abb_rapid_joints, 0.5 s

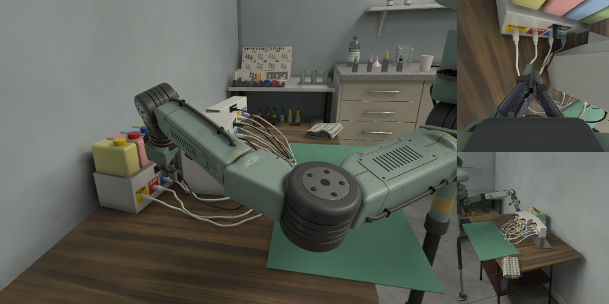R joints -28 83 73 85 -98 -79 -27, 795 -255 886, 3 -53 -85, -48 -75 45, 0. Torso joints 618. Base. Camera 710 484 1229, -9 -92 -37, -99 11 -4
MoveAbsJ [-27.9,82.8,73.1,85.0,-97.5,-78.8,-26.9], vmax, fine, tool0;
g_MoveTo 0.0;
Set_torso [617.5];
Set_base [0.0,0.0,0.0];

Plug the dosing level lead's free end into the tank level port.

MoveAbsJ [-23.2,80.2,70.2,64.0,-96.9,-72.7,-1.2], vmax, fine, tool0;
Set_base [-0.1,-0.1,0.0];
